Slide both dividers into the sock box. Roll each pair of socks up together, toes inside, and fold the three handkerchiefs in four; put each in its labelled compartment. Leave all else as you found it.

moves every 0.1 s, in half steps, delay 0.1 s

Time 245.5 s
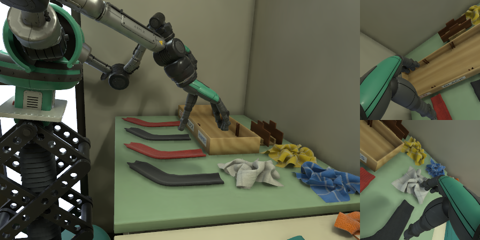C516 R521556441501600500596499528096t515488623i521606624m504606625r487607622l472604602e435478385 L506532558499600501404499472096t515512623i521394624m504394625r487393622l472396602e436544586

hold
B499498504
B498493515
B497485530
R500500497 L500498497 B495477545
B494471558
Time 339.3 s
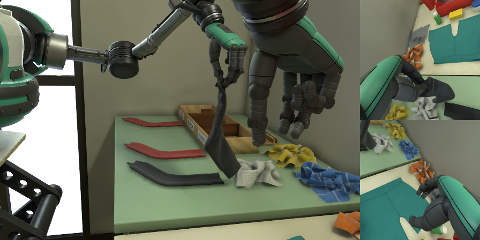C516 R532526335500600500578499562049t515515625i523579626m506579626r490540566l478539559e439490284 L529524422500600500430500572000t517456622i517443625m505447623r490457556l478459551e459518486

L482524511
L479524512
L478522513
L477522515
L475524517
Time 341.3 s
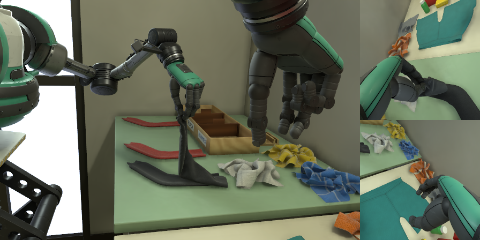C516 R532526335500600500578500562049t515515625i523579626m506579626r490540566l478539559e439490284 L506549437500600500430500572000t517456622i517443625m505447623r490457556l478459551e438537507

hold
hold
hold
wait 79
L489504494
L480508487
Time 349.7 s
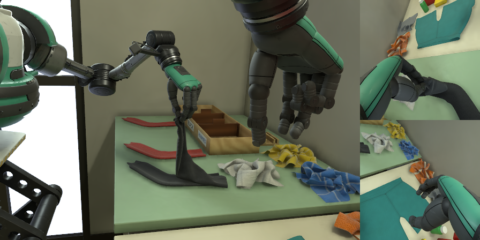C516 R532526335500600500578500562049t515515625i523579626m506579626r490540566l478539559e439490284 L505550437500600501430499572000t517456622i517443625m505447623r490457556l478459551e436538508

L472510484
L471508481
L471510481
L471510481
L469510482
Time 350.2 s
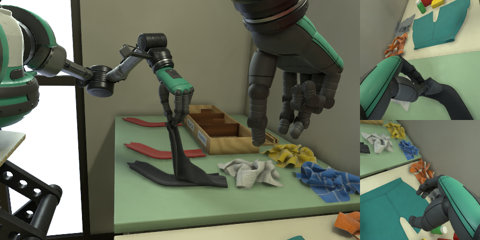C516 R532526335500600500578500562049t515515625i523579626m506579626r490540566l478539559e439490284 L499552433500600501430499572000t517456622i517443625m505447623r490457556l478459551e434539509

L469510482
L470512483
L471514486
L474520495
L476526505
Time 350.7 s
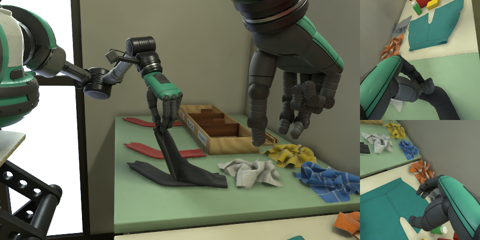C516 R532526335500600500578500562049t515515625i523579626m506579626r490540566l478539559e439490284 L491555429500600501430499572000t517456622i517443625m505447623r490457556l478459551e432542509

L478530513499500502500
L480532517
L480532520
L482534521
L482534521
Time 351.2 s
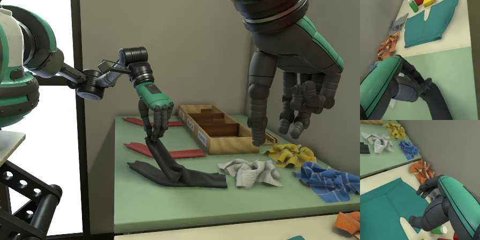C516 R532526335500600500578500562049t515515625i523579626m506579626r490540566l478539559e439490284 L486563432499600500430499572000t517456622i517443625m505447623r490457556l478459551e424544513

L481534519
L482534521
L482532521
L485530524
L487530525
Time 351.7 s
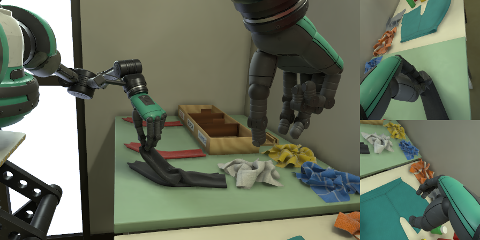C516 R532526335500600500578499562049t515515625i523579626m506579626r490540566l478539559e439490284 L481571437499600500430499572000t517456622i517443625m505447623r490457556l478459551e414544518

L491528528
L491526528
L493526530
L493526527
L493524527
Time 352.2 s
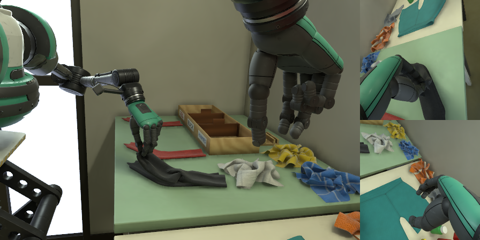C516 R532526335500600500578499562049t515515625i523579626m506579626r490540566l478539559e439490284 L479578444499600500430499572000t517456622i517443625m505447623r490457556l478459551e406541522

L493524527
L494524525
L494522525
L494522525
L493520522
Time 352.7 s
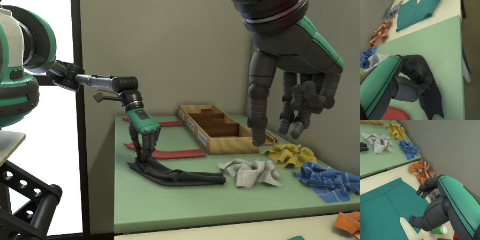C516 R532526335500600500578500562049t515515625i523579626m506579626r490540566l478539559e439490284 L477585450499600500431499572000t517456622i517443625m505447624r490457556l478459551e400538525

L495514514
hold
hold
hold
hold
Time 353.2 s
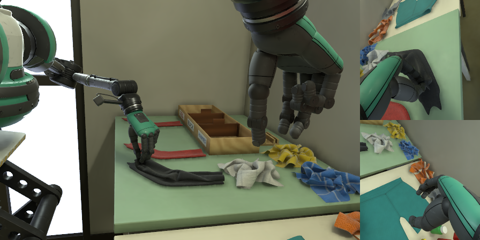C516 R532526335500600500578500562049t515515625i523579626m506579626r490540566l478539559e439490284 L476587453499600500430499572000t517456622i517443625m505447624r490457556l478459551e397536526

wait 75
L498504503
L496508505
L495508506
L495508504
L494508505
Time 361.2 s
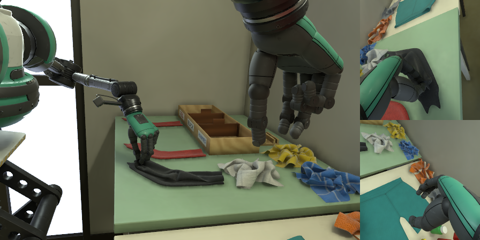C516 R532526335500600500578500562049t515515625i523579626m506579626r490540566l478539559e439490284 L476589454499600500431499572000t517456622i517443625m505447624r490457556l478459551e396535526

L494512505
L495508506
hold
hold
hold
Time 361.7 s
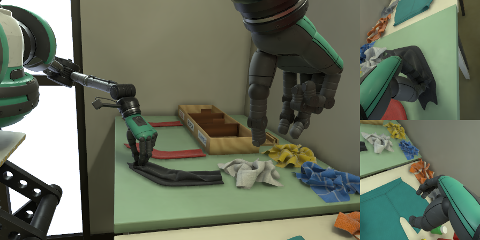C516 R532526335500600500578500562049t515515625i523579626m506579626r490540566l478539559e439490284 L475591455499600500431499572000t517456622i517443625m505447624r490457556l478459551e395535527

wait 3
L497500500
L496500502t502476488i503518493m500511494r500501501l500500501
L495500504t500492496i504509497m500502498r500500503l500500503
L496498505t498505501i504502499m500496501r500502508l501502506
L495500506t496514502i503493500m500488502r500502504l500501504
L495500506t496511502i503496500m501492502r500501503
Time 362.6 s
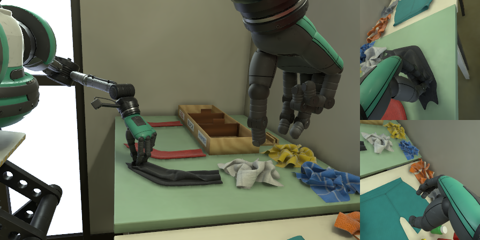C516 R532526335500600500578500562049t515515625i523579626m506579626r490540566l478539559e439490284 L474591456499600500431499572000t518458622i522443625m506447623r490458560l478459554e394534527

L495500504t498512502i502492501m501492501r500500502l500500502
L495498504t500503500i500498500m500498500r500500502
L495498504t500506500i500493500m500493500r500500502
L496500505t501500500i500499500m500499500r500500502l501500501
L496500505t500506500i500494500m500494500
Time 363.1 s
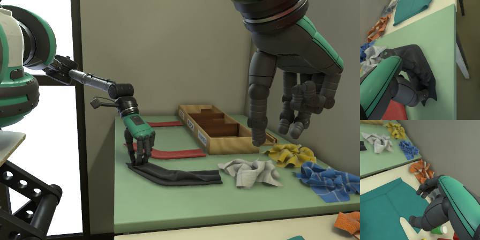C516 R532526335500600500578500562049t515515625i523579626m506579626r490540566l478539559e439490284 L473591457499600500431499572021t515471624i524435625m506435625r490459564l478460558e393532528

L496500505t500502500i500498500m500498500r500501501l500501501
L495498504t500507500i500493500m500493500l500501501
L495500504t500502500i500498500m500499500
L494500505t500506500i500494500m500494500
Lt500506500i500495500m500495500
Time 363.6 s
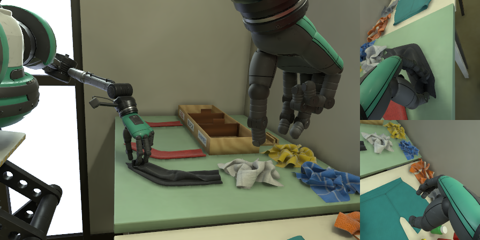C516 R532526335500600500578500562049t515515625i523579626m506579626r490540566l478539559e439490284 L472591458499600500431499572035t515478624i524428626m507428625r490460566l479461560e392530528

L498498503
hold
L500492500
L500484500
L500478500
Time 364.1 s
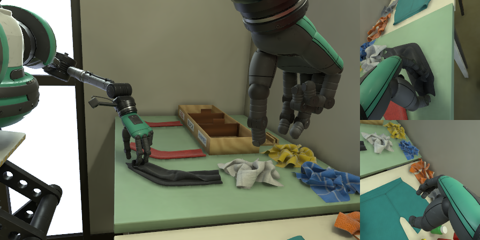C516 R532526335500600500578500562049t515515625i523579626m506579626r490540566l478539559e439490284 L471590459499600500431499572045t515483624i524423626m507423625r490460566l479461560e391529529

L500478500
L500484500
hold
hold
hold
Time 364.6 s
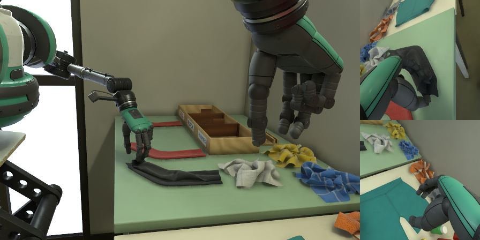C516 R532526335500600500578500562049t515515625i523579626m506579626r490540566l478539559e439490284 L471586459499600500431499572045t515483624i524423626m507423625r490460566l479461560e391528529

L501504498498500496500t500502500i500497500m500498500
L504510495493500492500
L504512495492502491500m500498500
L504512495493502492500
hold
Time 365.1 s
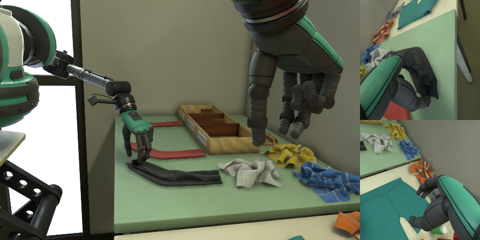C516 R532526335500600500578500562049t515515625i523579626m506579626r490540566l478539559e439490284 L472588458504600496431505572049t515485624i524421626m507421625r490460566l479461560e390527529

L501504498497500498500
hold
L500500500
hold
L500502500
L500504500
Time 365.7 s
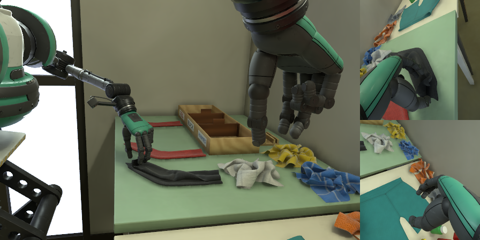C516 R532526335500600500578500562049t515515625i523579626m506579626r490540566l478539559e439490284 L472589457505600495431508572050t515485624i524421626m507421625r490460566l479461560e390527529

L500508500
L500508500
L498510499
L498510499
L500510500
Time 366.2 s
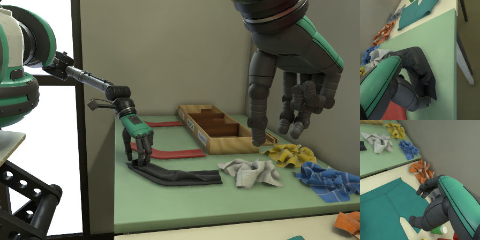C516 R532526335500600500578500562049t515515625i523579626m506579626r490540566l478539559e439490284 L472591457505600495431508572050t515485624i524421626m507421625r490460566l479461560e390528529

L500510500
L500510500
L500510500
L500500500t501500500
hold
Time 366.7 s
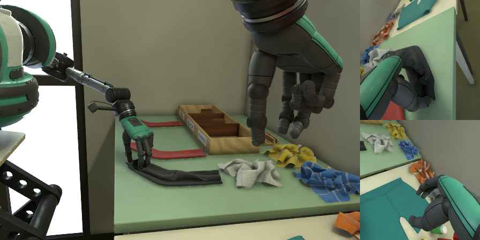C516 R532525334500600500578499562049t515515625i523579626m506579626r490540566l478539559e439490284 L473592457505600495431507572050t514486624i524421626m507421625r490460566l479461560e390529529

hold
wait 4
L500502500
L500504500
hold
L500506500t500498500i500501500m500501500
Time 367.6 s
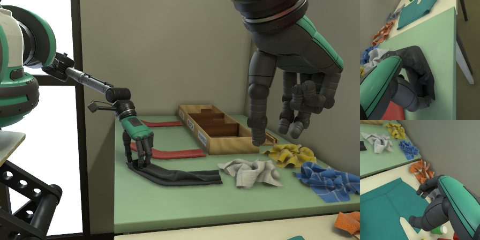C516 R532525335500600500578499562049t515515625i523579626m506579626r490540566l478539559e439490284 L473592457505600495431507572050t515486624i524420626m507421625r490460566l479461560e390529529

Lt500491499i499505499m500505499r500500499l500500499
Lt501482498i499509499m499508498r500500497l501500497
L500504500t501477496i499511499m499510498
Lt501479496i499510499m500510498r500500497l501499497
Lt500493499m500506500r500500497l501499497
L500502500t500504502i500502500m500502501r500500497
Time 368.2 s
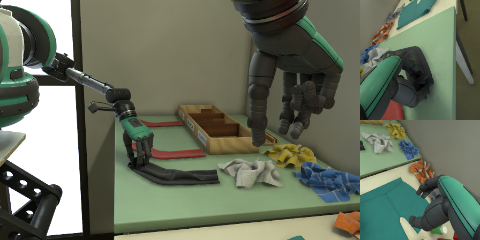C516 R532526335500600500578500562049t515515625i523579626m506579626r490540566l478539559e439490284 L473593457505600495431507572017t516464621i523432624m506432623r490460563l479461557e390529529

L500504500t499507503r500500497l500500498
Lt499506502i501500501m500500501l500500498
L499506502t500504501r500499499l499499499
L499506502m500500501r499498501l500499501
Lr500499502l500500502
Lt499504501r500500502
Lt499506501i500497500m500497500r500500502l501501502
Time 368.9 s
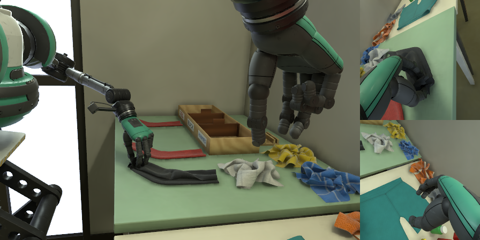C516 R532526334500600500578499562049t515515625i523579626m506579626r490540566l478539559e439490284 L473593457506600494432508572018t516468623i523435625m506435624r490459561l479460555e390529528

Lt499509502i500495501m500495501r500500503l500501504
Lm500495501r500499503l500501504
Lt499511502i501495501m500495501r500500502
L499506502t499512501r500500502
Lt499513501i501497500m501497501
Lt499513501i500498500r500501501
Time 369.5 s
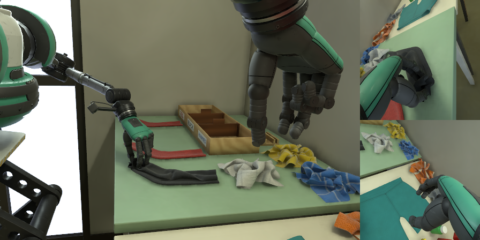C516 R532526334500600500578499562049t515515625i523579626m506579626r490540566l478539559e439490284 L473593457506600494431508572027t515471623i524430626m506429625r490459565l478461559e390529528

Lt500503501i500501500m500499500
Lt500494500i499505499m500503499r500501499
L499506502t501485497i499509498m499508498r500500497l501499498
L499504502t502477493i499512497m499511496
L500504500t503471489i498514496m499514495r500500497l501500497
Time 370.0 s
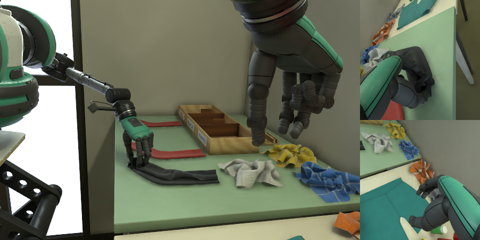C516 R532525335500600500578499562049t515515625i523579626m506579626r490540566l478539559e439490284 L472593457505600495431507572023t515470623i523433625m506432624r490460564l479461559e390529528

Lt502482493i499511497m500510497r500500497l500500498
L498504499t501493498i499507499m500504500l500500498
Lt500498500i500505499m500501501r500500497l500500498
Lt500501501i500504500m500500501l500499498
L500506500t500503502i500503500r500499497l500499498
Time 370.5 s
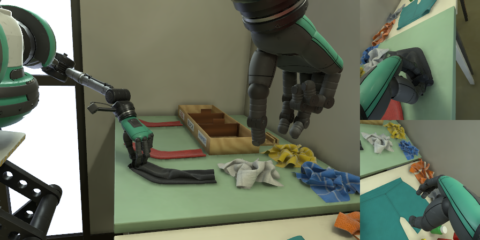C516 R532525335500600500578499562049t515515625i523579626m506579626r490540566l478539559e439490284 L473593457506600494431508572000t516455619i523440624m506442622r490460560l479460555e390529528

Lt500504502i500502500m500499501r500500499l500500499
Lt499507503i500499501m500498502r500500502l500500502
Lt499508503i501496501m501496502r500501508l500501506
Lt500501501i500499501m500499501r499500506
L499506502t501494499i500502500m500502500r499499501l501500501
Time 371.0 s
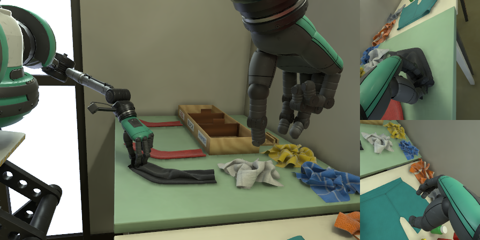C516 R532525335500600500578499562049t515515625i523579626m506579626r490540566l478539559e439490284 L473593457506600494431508572005t515460622i523441624m506440624r491460563l478460557e390530528

Lt501492497i500504499m500504499r500500497l501500497
L499506502t502485494i499508497m500507497r500500497
Lt502483492i499510496m500509496r500500497l500500498
Lt503475487i498514495m499512495r500500497l500500498
Lt503474485i497515494m499512494l500499498
Lt503473485m499512494r500499497l501499498
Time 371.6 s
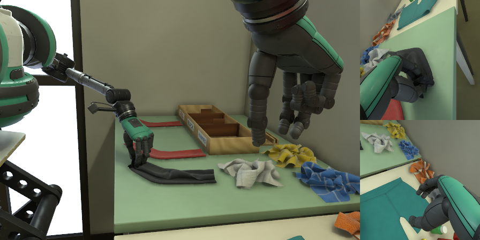C516 R532526335500600500578499562049t515515625i523579626m506579626r490540566l478539559e439490284 L473593457506600494431508572000t516456622i524442624m506444623r490460560l479460555e390530528

Li497516494l500499498
Lt504473485m499512494l500499498
Lr500499499
Lt504472484i498517493l500499499
Lr500499499
